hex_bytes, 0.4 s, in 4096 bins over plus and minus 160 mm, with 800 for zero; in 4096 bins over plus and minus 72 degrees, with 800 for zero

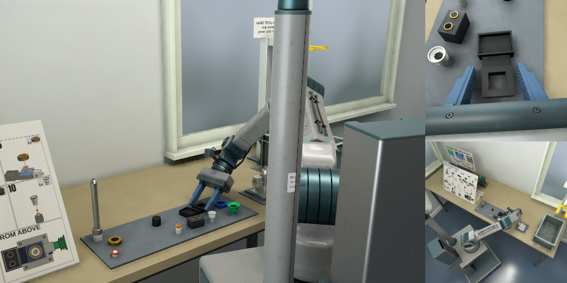R -35 592 1272, -49 66 -57, -76 0 65, 55. Base. Camera 610, 0 29 96, 100 -1 0

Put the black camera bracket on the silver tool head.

7FA7FF805800800800DE1800800800
